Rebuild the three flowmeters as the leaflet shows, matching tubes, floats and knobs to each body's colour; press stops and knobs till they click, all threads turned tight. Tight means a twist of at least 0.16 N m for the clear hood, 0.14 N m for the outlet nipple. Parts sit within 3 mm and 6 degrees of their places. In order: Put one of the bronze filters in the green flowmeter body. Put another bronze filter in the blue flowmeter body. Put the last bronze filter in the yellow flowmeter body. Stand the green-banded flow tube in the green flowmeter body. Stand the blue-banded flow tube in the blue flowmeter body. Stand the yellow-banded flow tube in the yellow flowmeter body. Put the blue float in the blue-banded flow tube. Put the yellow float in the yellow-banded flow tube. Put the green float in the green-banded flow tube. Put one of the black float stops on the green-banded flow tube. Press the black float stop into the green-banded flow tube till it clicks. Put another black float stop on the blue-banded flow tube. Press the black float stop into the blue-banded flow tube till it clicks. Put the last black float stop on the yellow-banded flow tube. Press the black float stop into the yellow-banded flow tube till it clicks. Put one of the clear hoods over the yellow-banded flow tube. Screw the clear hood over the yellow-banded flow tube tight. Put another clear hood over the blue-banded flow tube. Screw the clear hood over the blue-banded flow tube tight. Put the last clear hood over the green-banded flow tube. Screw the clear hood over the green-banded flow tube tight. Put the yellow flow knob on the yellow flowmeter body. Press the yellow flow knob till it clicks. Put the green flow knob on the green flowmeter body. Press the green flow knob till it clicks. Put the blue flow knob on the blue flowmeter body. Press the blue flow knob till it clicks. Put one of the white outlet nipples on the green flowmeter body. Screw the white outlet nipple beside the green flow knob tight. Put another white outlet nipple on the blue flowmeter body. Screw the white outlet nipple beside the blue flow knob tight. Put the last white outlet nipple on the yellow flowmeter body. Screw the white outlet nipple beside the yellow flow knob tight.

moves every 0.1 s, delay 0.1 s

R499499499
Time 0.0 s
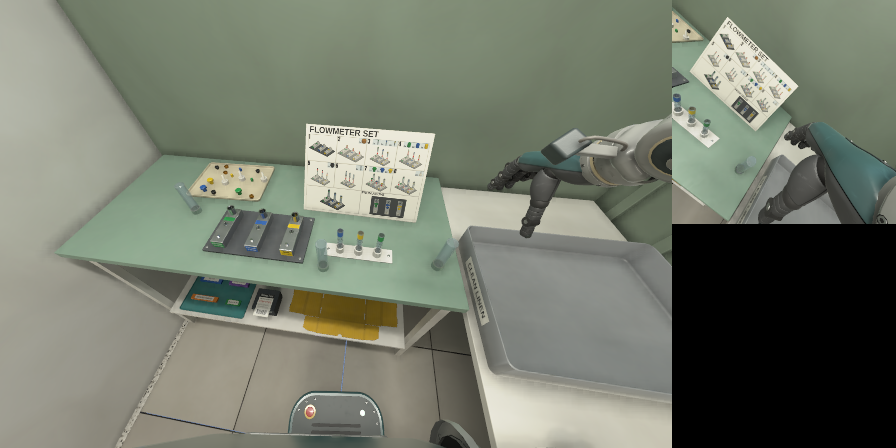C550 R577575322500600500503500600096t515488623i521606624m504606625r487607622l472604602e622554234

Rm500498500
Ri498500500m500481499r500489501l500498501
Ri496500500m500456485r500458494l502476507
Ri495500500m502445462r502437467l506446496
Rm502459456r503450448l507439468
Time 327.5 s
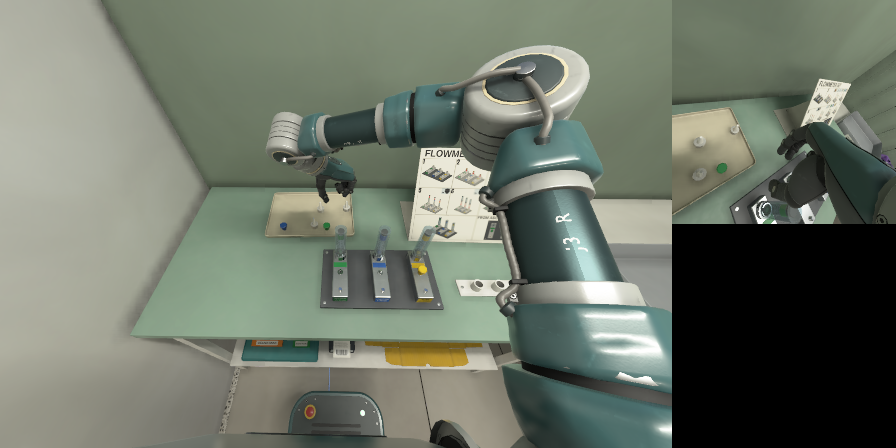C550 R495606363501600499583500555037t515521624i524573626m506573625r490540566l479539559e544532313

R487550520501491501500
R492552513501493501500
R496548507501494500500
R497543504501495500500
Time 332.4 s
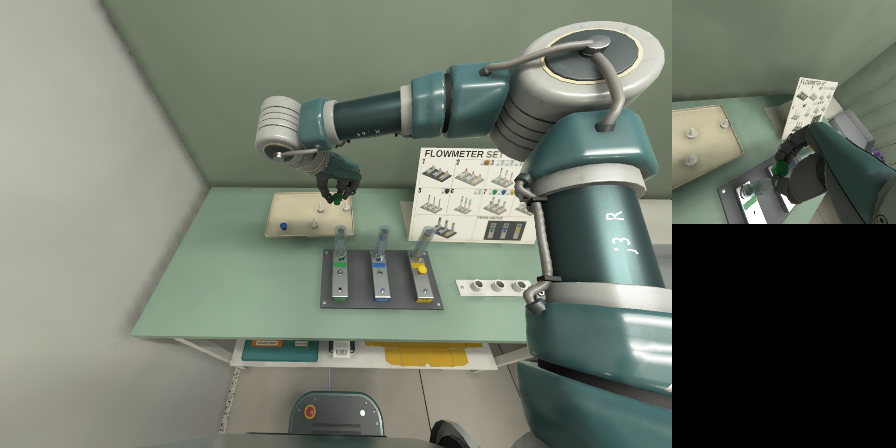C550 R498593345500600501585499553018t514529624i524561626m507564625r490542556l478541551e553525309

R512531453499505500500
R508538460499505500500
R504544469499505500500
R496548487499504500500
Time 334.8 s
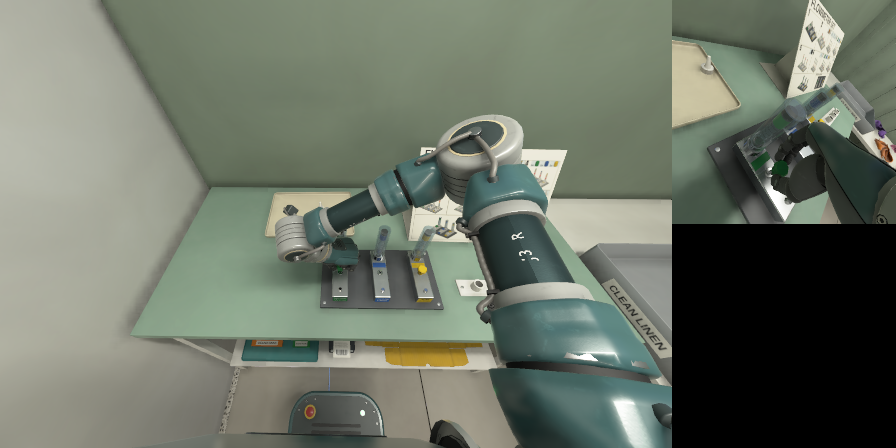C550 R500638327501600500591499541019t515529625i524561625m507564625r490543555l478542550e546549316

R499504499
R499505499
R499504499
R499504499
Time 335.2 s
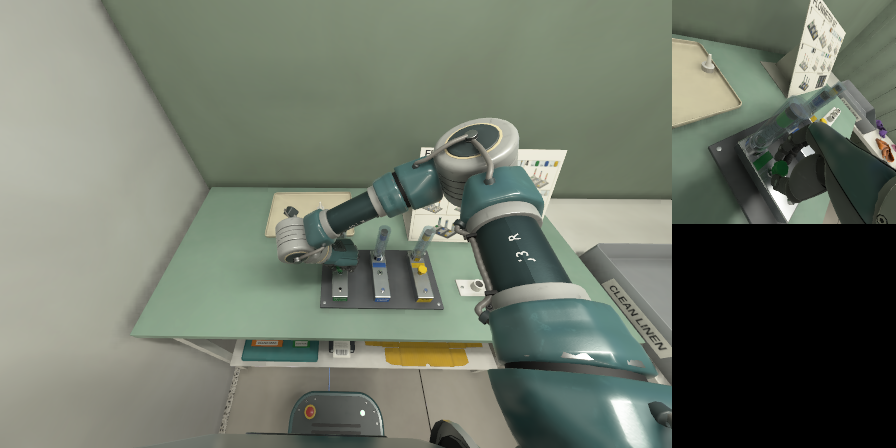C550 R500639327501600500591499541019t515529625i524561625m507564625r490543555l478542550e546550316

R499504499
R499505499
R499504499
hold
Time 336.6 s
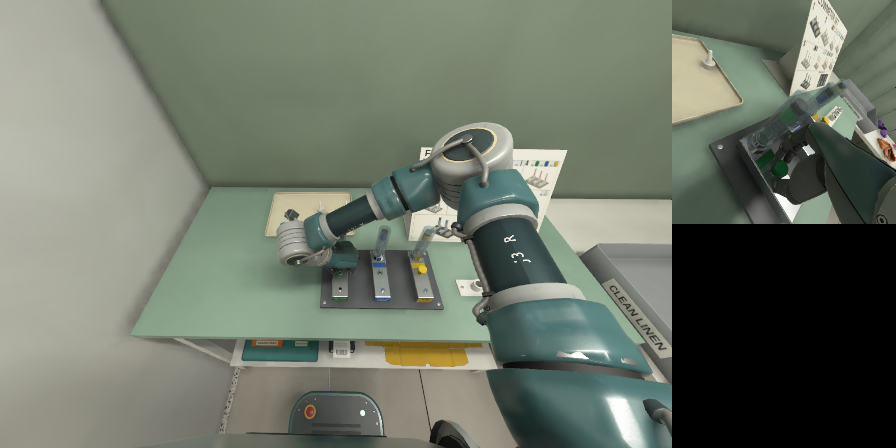C550 R500642327501600500591499541025t515526625i524564626m507567625r490543555l478542550e546551316

Rr500498507l501498506
Rr500499504l500499503
Rl501498503
Rr500500502l501499503
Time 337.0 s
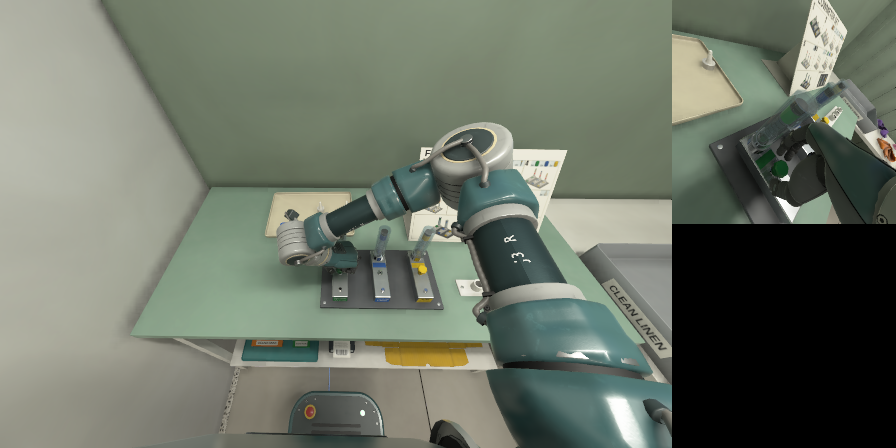C550 R500642327501600500591499541033t515523625i524571626m507571625r490541562l478540556e546551316

hold
Rr500500502
Rr500500502l500500501
hold
R499498499
R499495499
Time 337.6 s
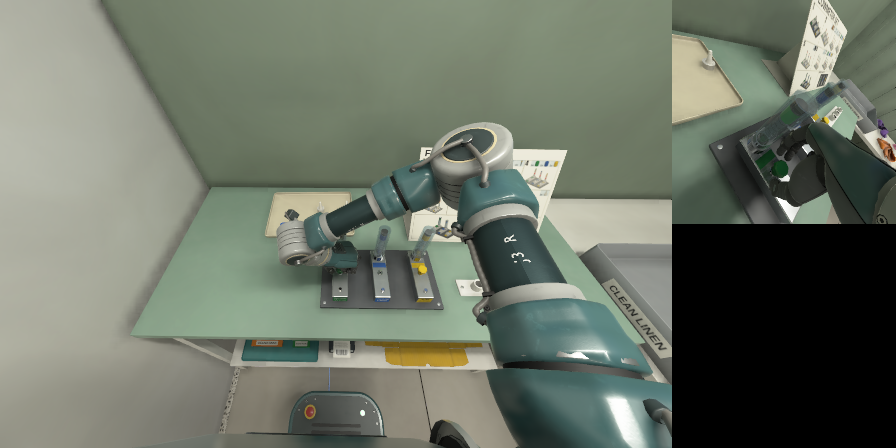C550 R500642327501600500591499541033t515522625i524571626m507571625r490541565l479538559e546551316

R499492499
R498489498
R495490497
R492493495
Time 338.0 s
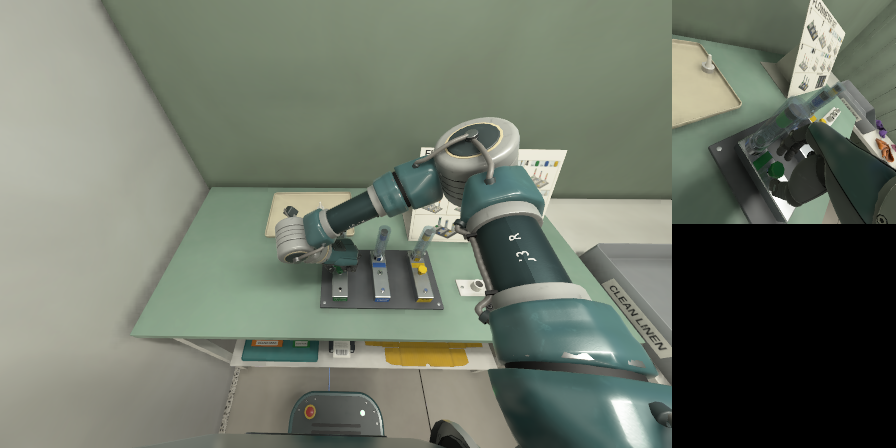C550 R500638327501600500591499541033t515522625i524571626m507571625r490541566l479538559e546550316

R489497494
R488499494
R490501495
R493502496500500501500
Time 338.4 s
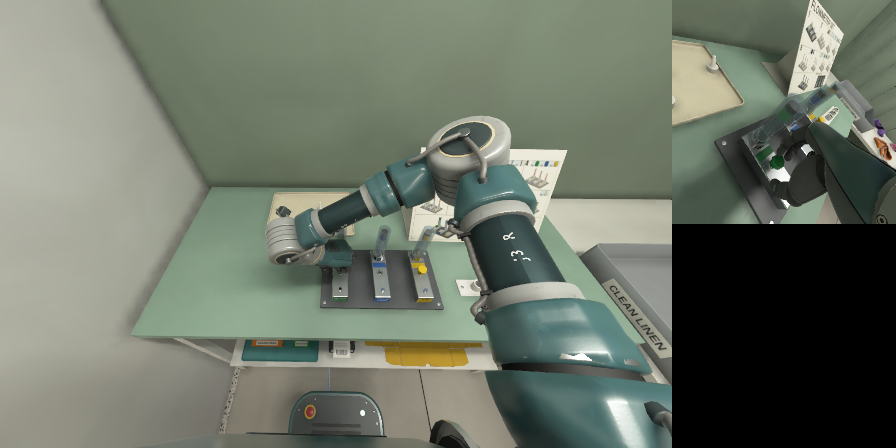C550 R496637325501600500591499541033t515522625i524571626m507571625r490541566l479538559e543549316

R496503497
R499504498
R500506499
R499506499
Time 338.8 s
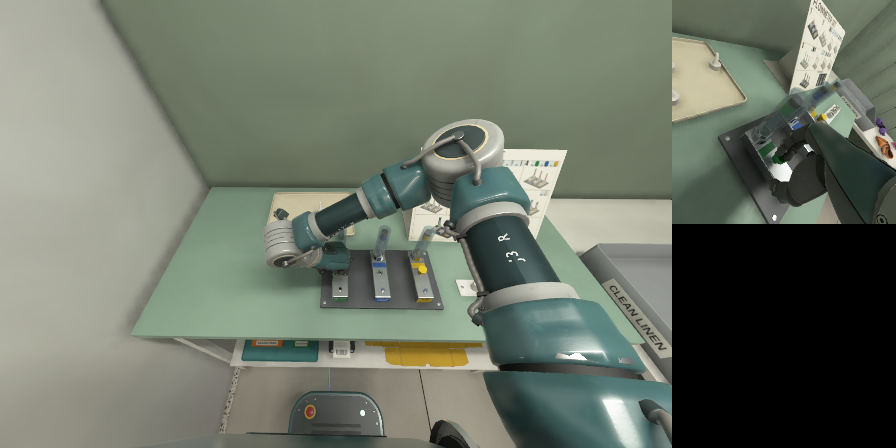C550 R494638325500600500591500541033t515522625i524571626m507571625r490541566l479538559e542550316

R499508499
R499510499
R499511499
R499512498
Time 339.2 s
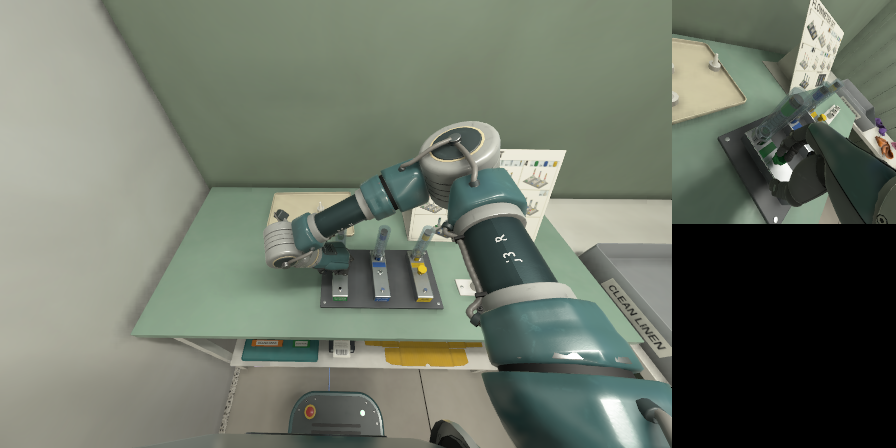C550 R495639326501600501591499541032t515522625i524569625m506570624r490541566l479538559e541551317

Rm500502502
Ri500503501m500503502
hold
Rm500504503
Ri500504502
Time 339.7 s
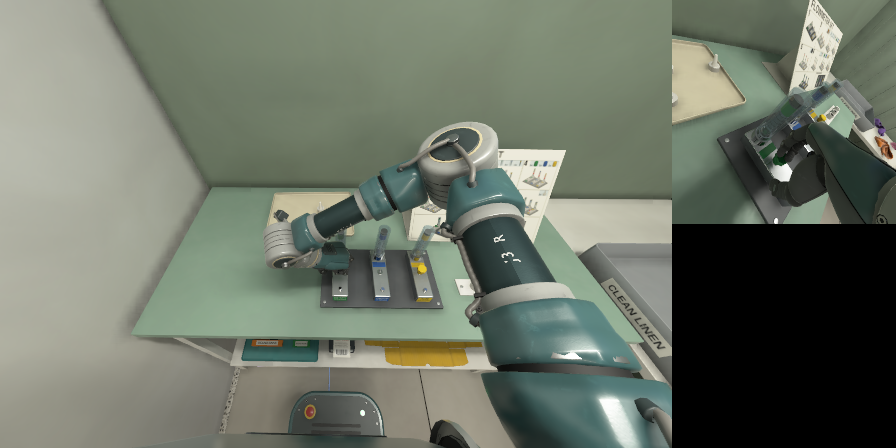C550 R495639326502600502591498541031t515522625i523569624m506569624r490541566l479538559e541551317

R498510498i501504502m500505503
R498507498i501505502
R499504498m501505503
R499501498
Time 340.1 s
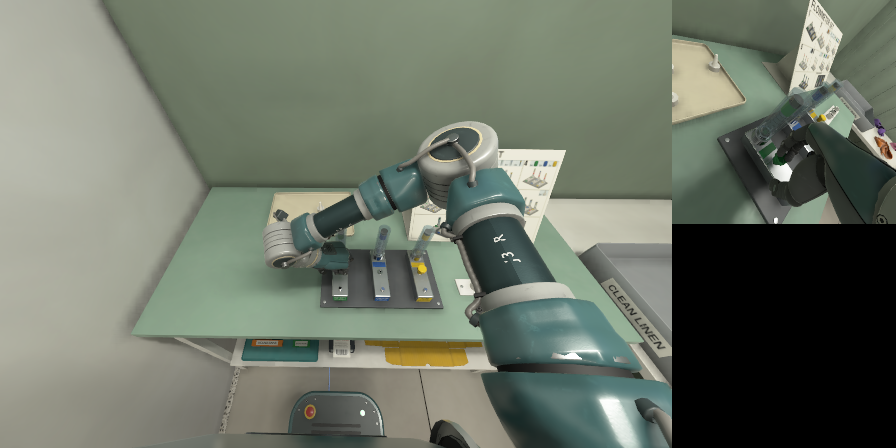C550 R495639326502600501591498541032t515522625i523570625m506570625r490541566l479538559e541551317

R499498499m501504502
R500496499
R500493498t500498499i500501499m500505500
R499488497500499500500t500498500i500500499m500501499
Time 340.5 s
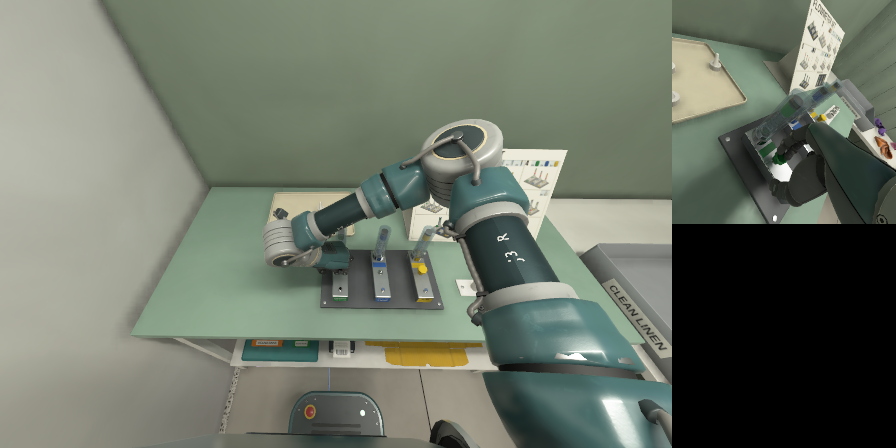C550 R494638325500600500591500541036t515522625i524574627m507574627r490541566l479538559e542550316

R497481496500498500500i500499499m500499498
R495473493500496500500m500497499
R490466493500493500500
R484459497500490500500
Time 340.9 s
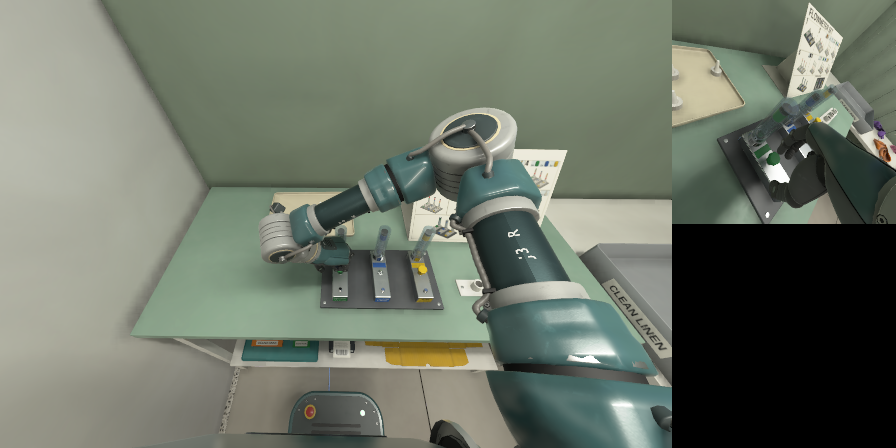C550 R494631323500600500590500543038t515520625i524573625m507574626r490541566l479538559e543546316

R477460508500488499500
R471466522500486499500e486477495
R467474533500485500500
R466478539500485500500
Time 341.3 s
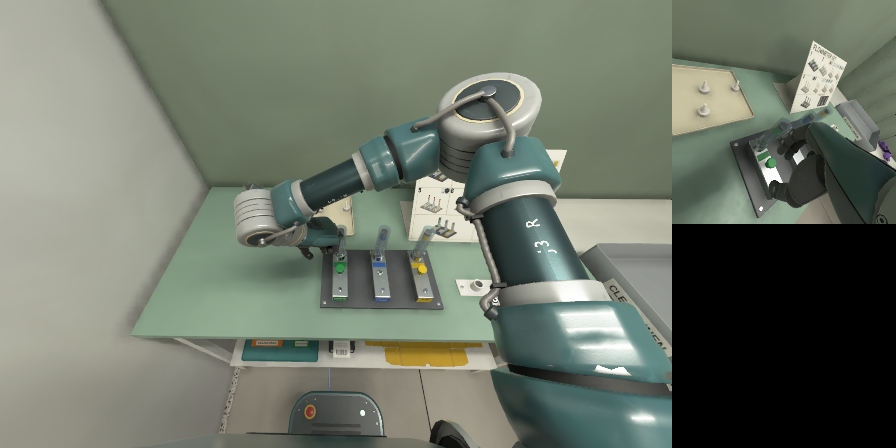C550 R485615327500600500582500558037t515520625i524573625m507573626r490541566l479538559e539535314

R468481541500485500500
R468483542501484500500e486505501
R467487542501483501500e487521505
R467493543501483501500e487534507
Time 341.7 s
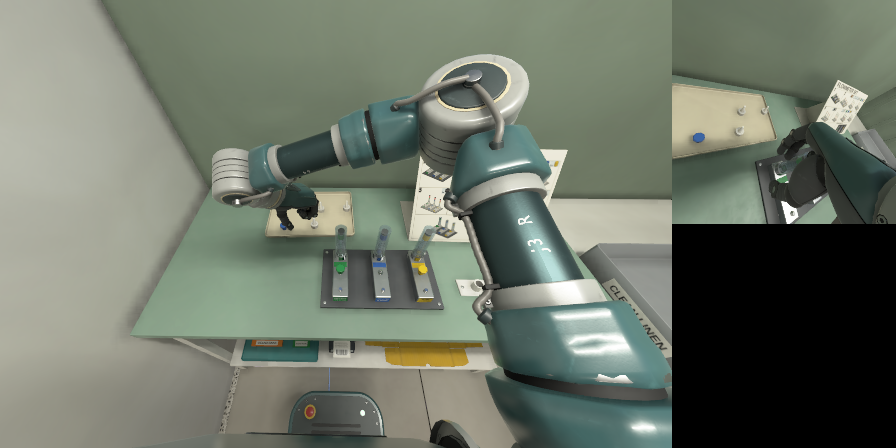C550 R472607344501600500567500574037t515520625i524573625m507573626r490541566l479538559e533533313

R468502543501483500500e484541506
R470513542501483500500e481545504
R473526537501484501500e482550502
R479538530501485501500e485548499
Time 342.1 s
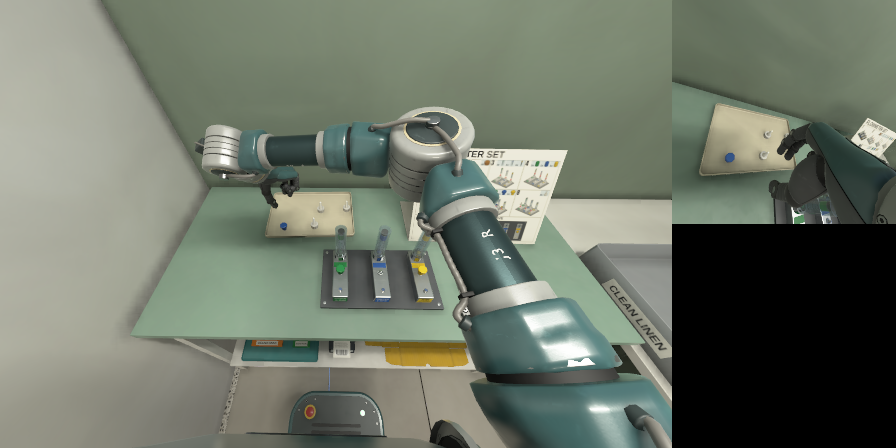C550 R459607362501600499548500588037t515520625i524573625m507573626r490541566l479538559e526548315

R485546522502486501500e488544498
R489549514502487501500e494541496
R493547508501490501500e497534495
R496542504501492501500
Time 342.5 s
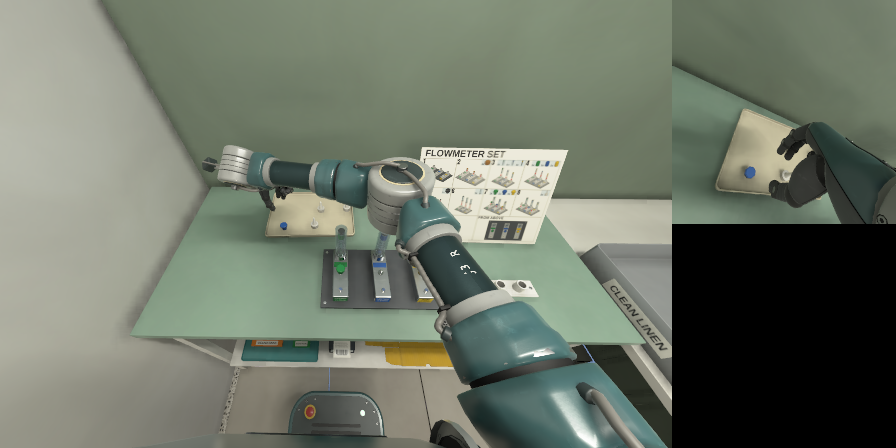C550 R453623372501600500529500596037t515520625i524573625m507573626r490541566l479538559e522565314

R499535501501494500500
R500528499501495500500
R500520499
R500514499
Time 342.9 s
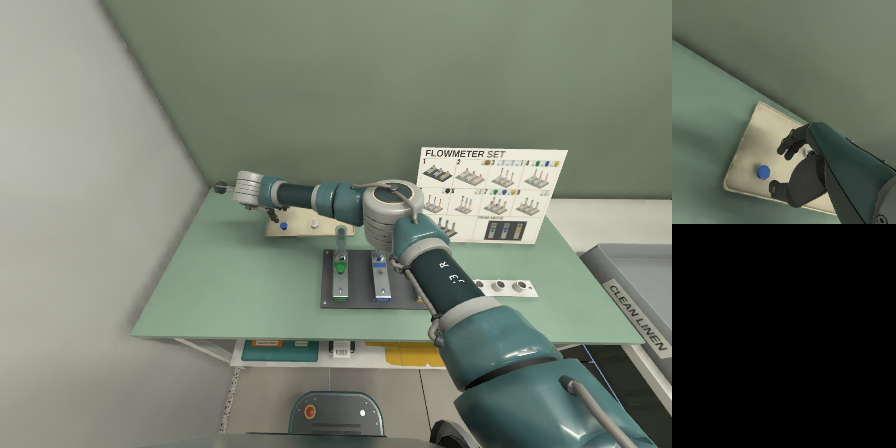C550 R452638373501600500520500598037t515520625i524573625m507573626r490541566l479538559e521573313

R500507499
hold
R500500499
hold
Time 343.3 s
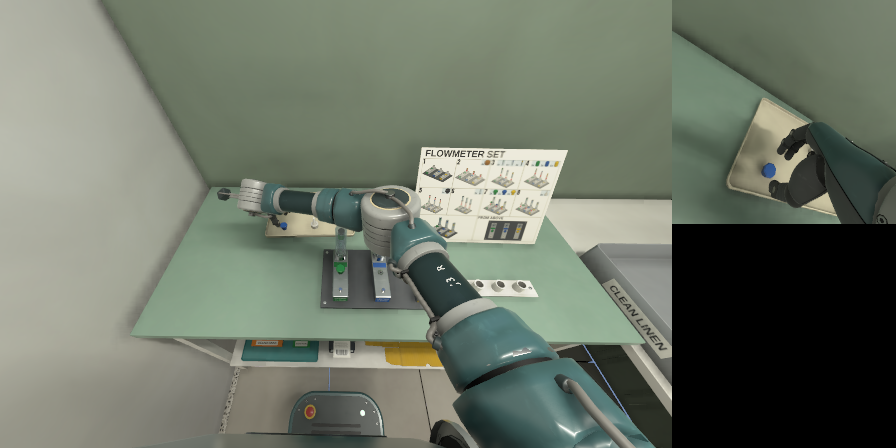C550 R452642374501600501519499598037t515520625i524573625m507573626r490541566l479538559e520575312

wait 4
R501499499
hold
hold
hold
R500503499
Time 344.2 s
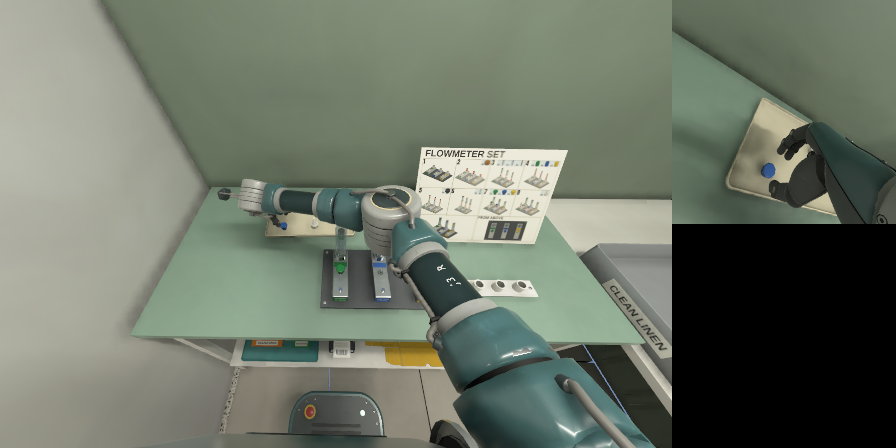C550 R452642374501600501519499598037t515520625i524573625m507573626r490541566l479538559e521575312

R500508500
R500514501
R501517502e495516494
R500518501e495518493
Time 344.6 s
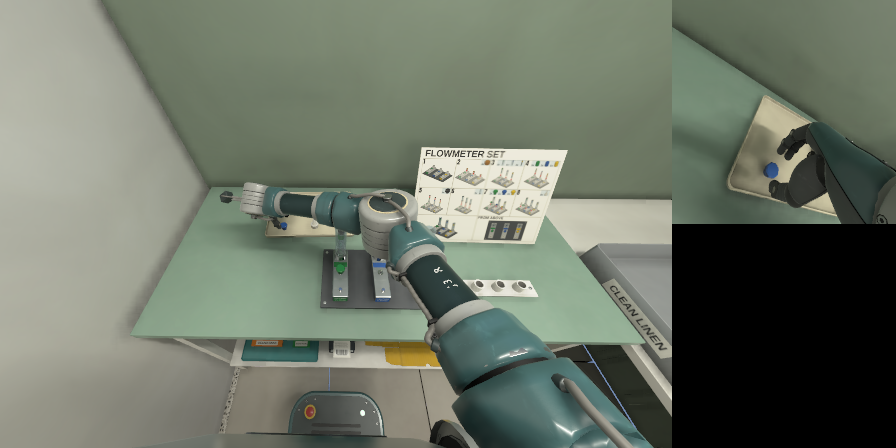C550 R452646374501600501519499598037t515520625i524573625m507573626r490541566l479538559e520577312

R500515499t500504500i500497500m500496500e496516494
R500510499t500506500i500495500m500494500
R500506499t500506500i500495500m500494500
R500502499t500506500i500495500m500494500
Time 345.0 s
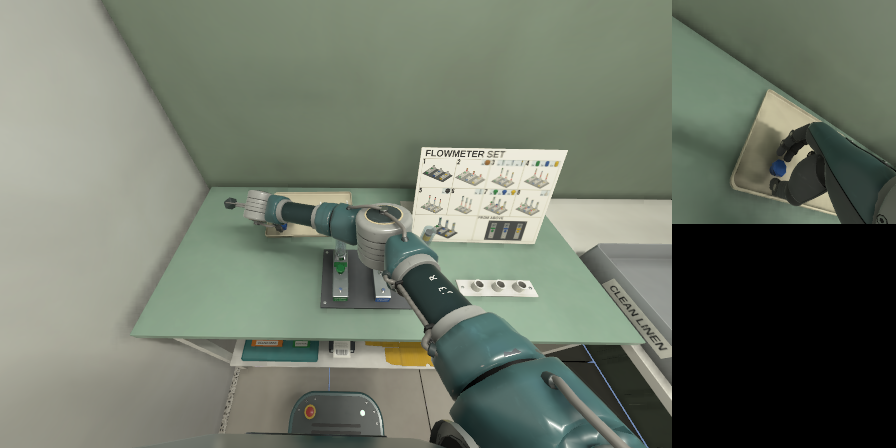C550 R452652375501600500519499598029t515525625i524569625m507568626r490541566l479538559e518583309

Rt500506500i500495500m500494500
Rt500505500i500495500m500494500
Rt500500499i500495500m500499499
Ri500495500
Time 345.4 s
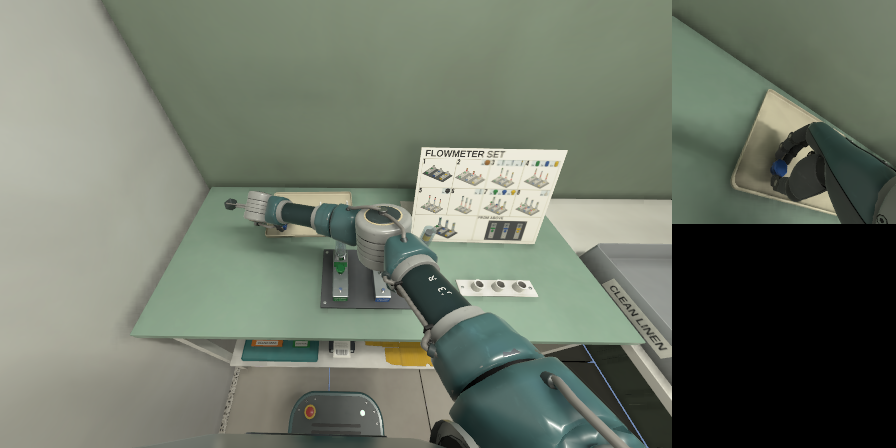C550 R452652375501600501519499598021t515528625i524564626m507564627r490541566l479538559e518583309

Rt501508498i499499499m499496498
Rt501514497i499499499m499494498r500500498l500501498
Ri499498499r500500497l501500497
R500499499t501511498i499496499m500493498l501500497
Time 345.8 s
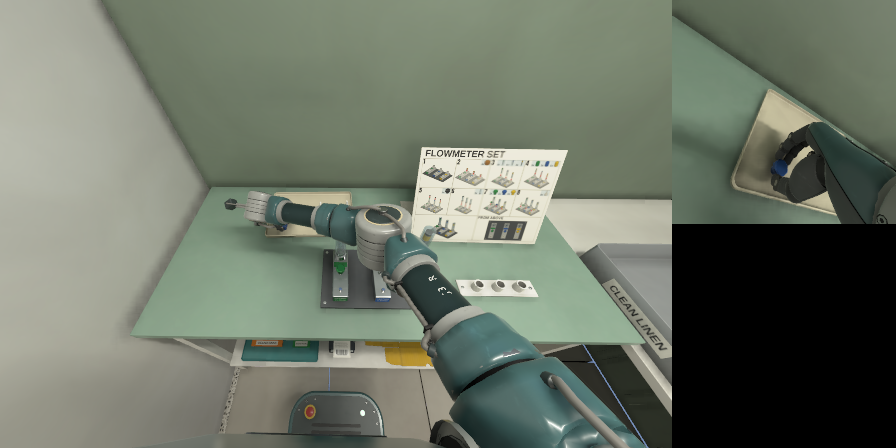C550 R452652374501600501519499598019t515529624i524564625m506564626r490541565l479539558e518583309

R500493499t500509498i499495499r500500497l501501497
R500486499r500500497l500500497
R501475498500503500500
R502466497500506500500t500510498r499500497l500500498
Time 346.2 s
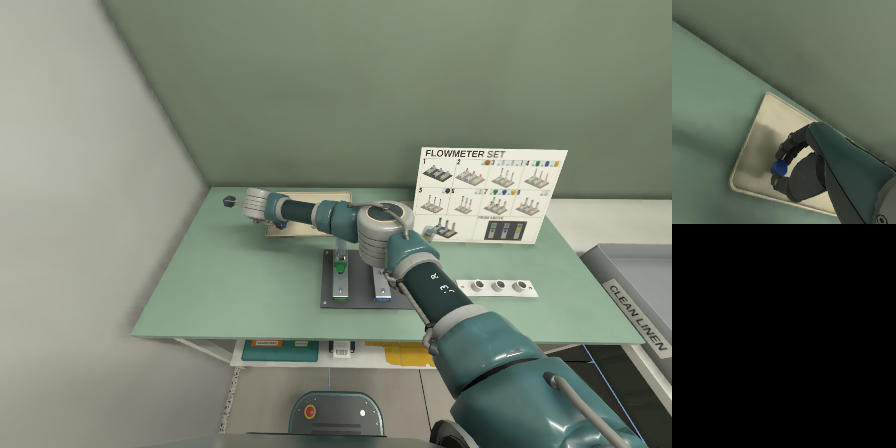C550 R452649375501600501519499598019t515529625i524563626m506563626r491541561l479539554e519582310

R503454495500510500500
R506448492500513500500
R510445488500516500500t501513497r500501498l500501499
R514447483500517500500t501514496i499495498m500492497
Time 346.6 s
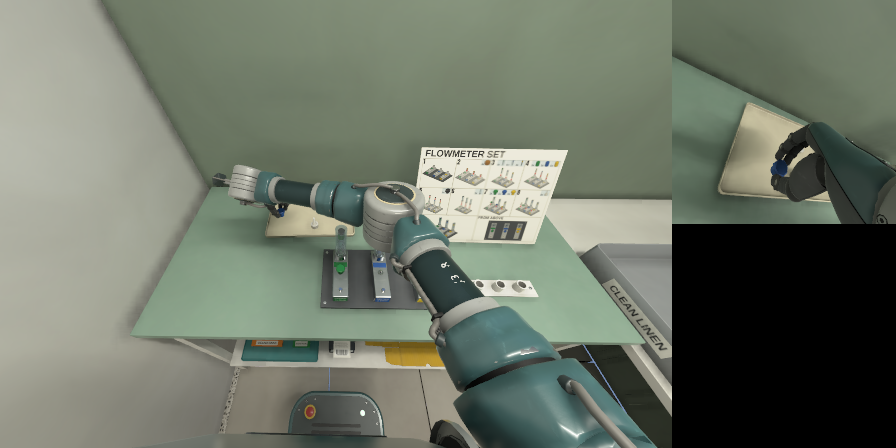C550 R454630372500600501534499594019t515529625i524563626m506563626r490541558l479539553e521573313

R519451477499518500500l500501499e510472506
R524457472499519500500r500501499l500501499e516470505
R530466467499519499500l500501499e519468505
R534475463499519499500r500501499
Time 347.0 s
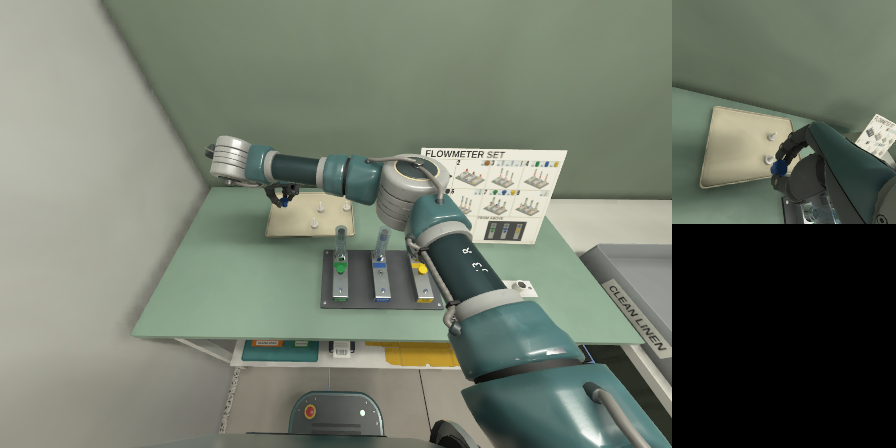C550 R462611363499600501557499582019t515529625i524563625m506563626r490542557l478541551e526563315

R536485460499520499500
R537490459499520500500
R539497458499519499500
R541501457499519499500e522436494
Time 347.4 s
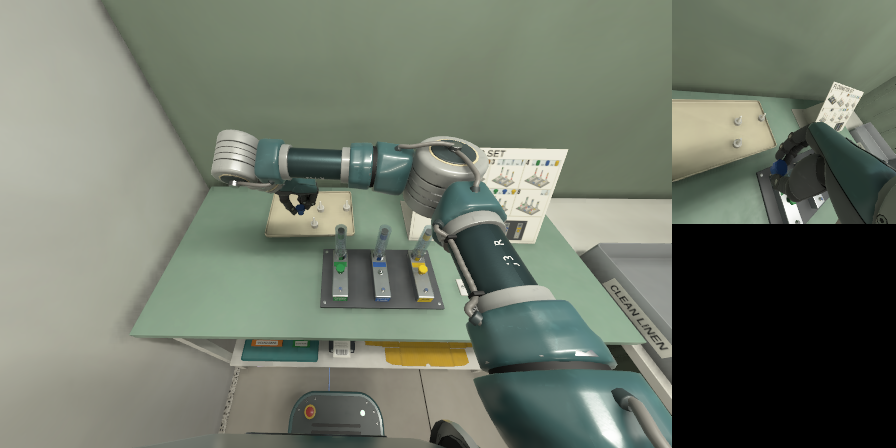C550 R476604347500600501577500564019t515529625i524563625m506563626r490542556l478541551e537556316

R542502458499519499500e521429490
R544501459499518500500e522445487
R545503462499516500500e526464487
R548503467499514500500e528467485
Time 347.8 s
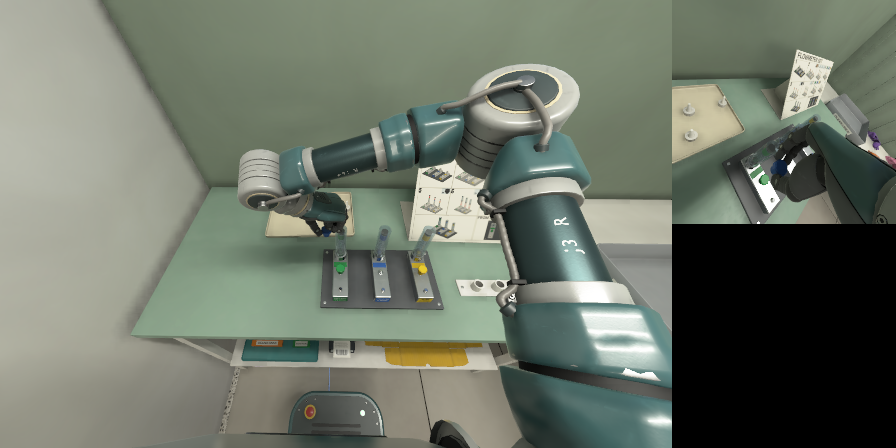C550 R494605331500600502590500543019t515529625i524563625m506563626r490542556l478541551e547534313

R551504475498509499500e534474484
R553505484498505499500e542486484
R551512497
R546522507
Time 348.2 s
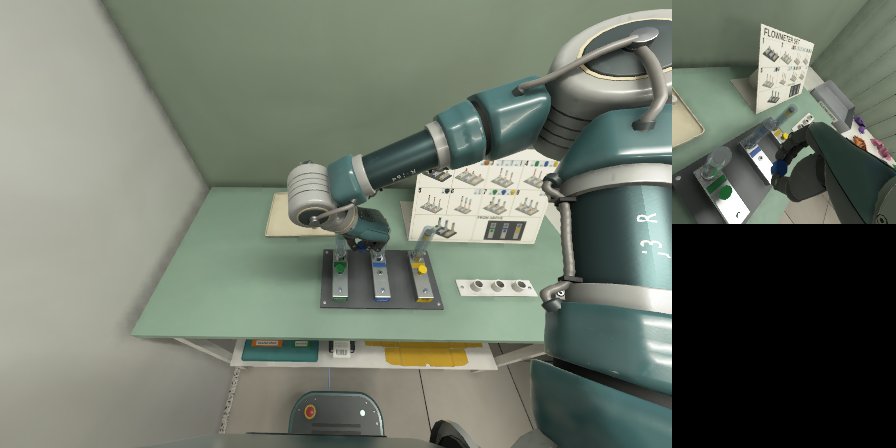C550 R515607322500600501594500533019t515529625i524563625m506563626r490542556l478541551e560524307

R534535509
R521543507500500500500e516532504
R510543503
R505539501
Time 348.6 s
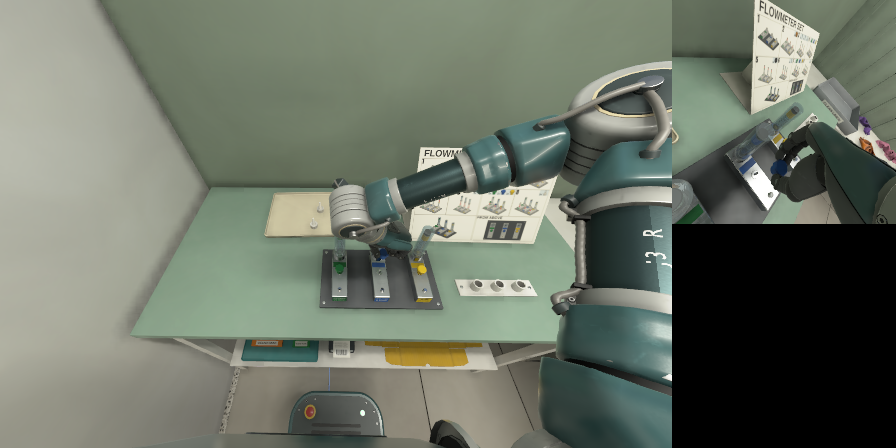C550 R527622326500600500595500533019t515529625i524563625m506563626r490542556l478541551e572532305

R502531500
R500525499
R499517499
R499510499t500513496i500495499m499491496
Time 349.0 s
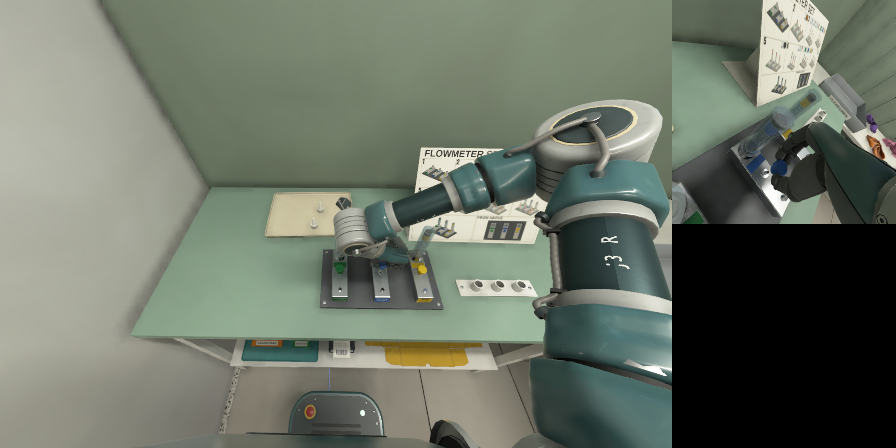C550 R529635326500600500595500533019t515529625i524563625m506563626r490542556l478541551e572541308

R499504499
hold
hold
hold
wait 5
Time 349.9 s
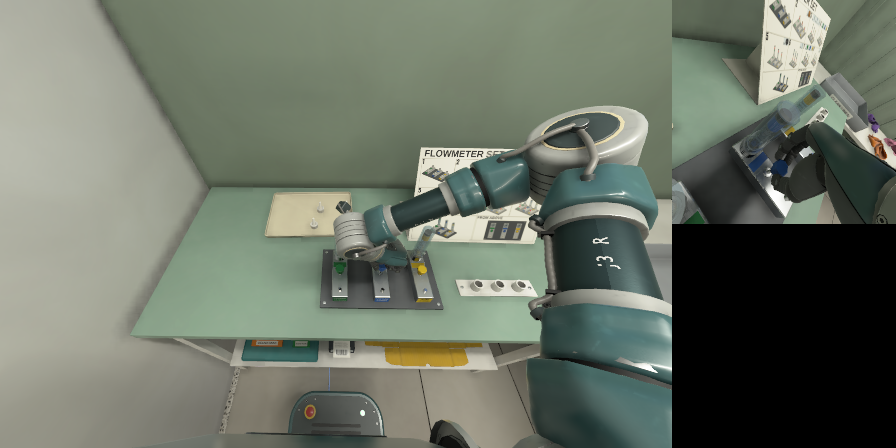C550 R529636326500600500595500533018t515529625i524563625m506563625r490542556l478541551e571543308

R498500499
hold
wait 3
R499501500
R499503500
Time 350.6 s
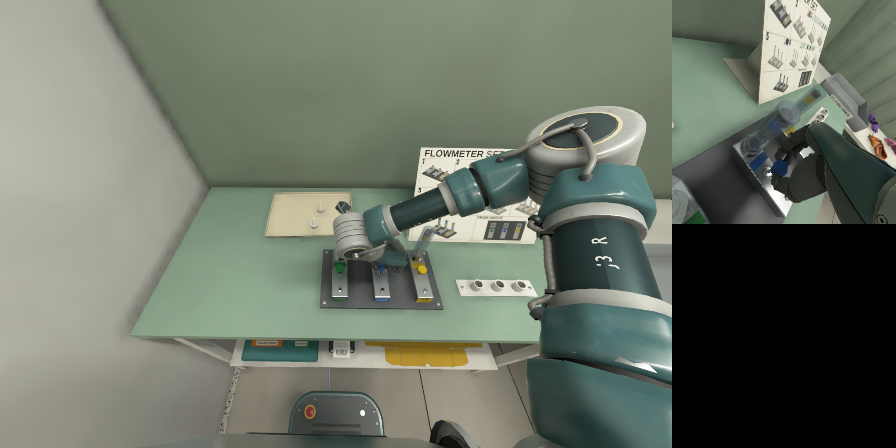C550 R528637326500600500595500533018t515529625i524563625m506563625r490542556l478541551e571543309

R499503500
R499503500
R499503499
R499504499
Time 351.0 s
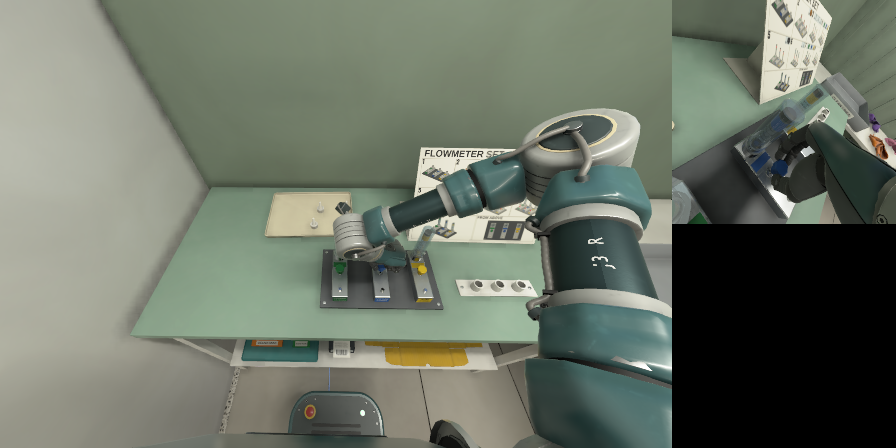C550 R528638327500600500595500533018t515529625i524563625m506563625r490542556l478541551e571544309

R499504499
R499504499
R499504499
R499505499
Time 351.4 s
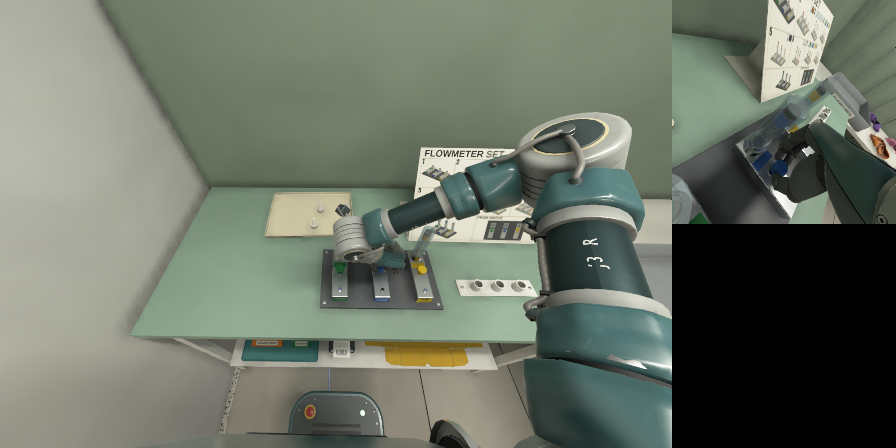C550 R528640327500600500595500533018t515529625i524563625m506563625r490542556l478541551e570545309

R499505499
R499504499
hold
hold
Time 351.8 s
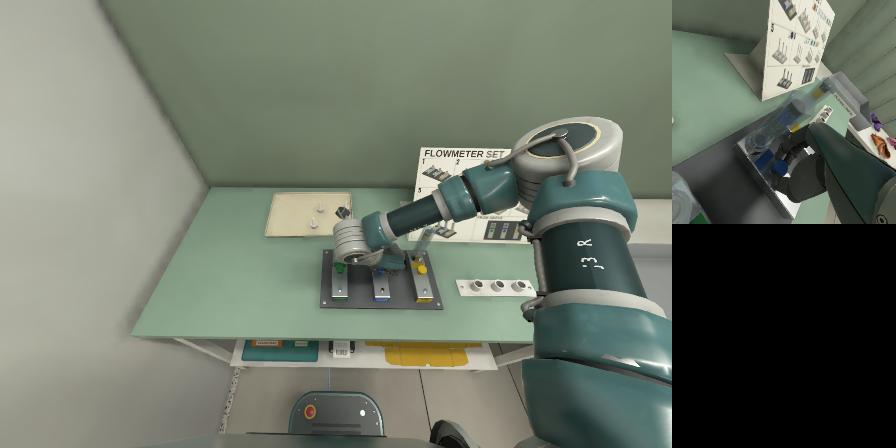C550 R528642327500600500595500533018t514529625i524562625m506563625r490542556l478541551e570547310

hold
Rt500506498i499498499m500495498
Rt499500500i500499500m500499500
Rt500499500i500501500m500501500
R499500499t500499500i500502500m500502500
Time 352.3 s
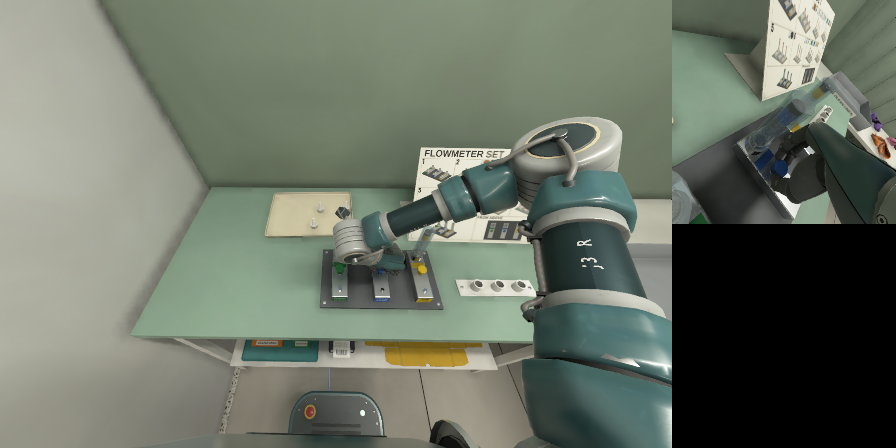C550 R528642327500600500595500533020t514528625i524563625m506563625r490542556l478541551e570547310

Rt500498500i500503500m500502500
Rt500498500i500503500m500503500
Rt501495500i500506500m500506500r500500503l500500502
Rt501496500r500499504l500499503
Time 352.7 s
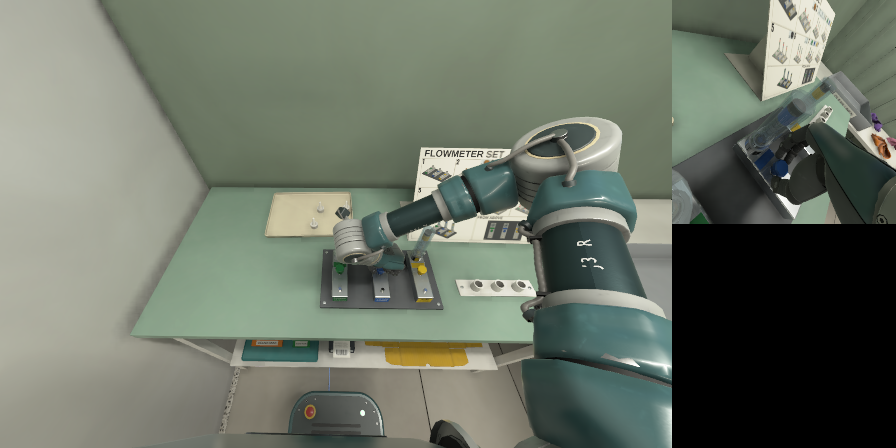C550 R528642327500600500594500533025t514526625i524566625m506566626r490542556l478541551e570547310

Rt501498500r500497504l501498506
Rr500499505
Rm501500500r500499505l500500503
Rr500500504l500500502
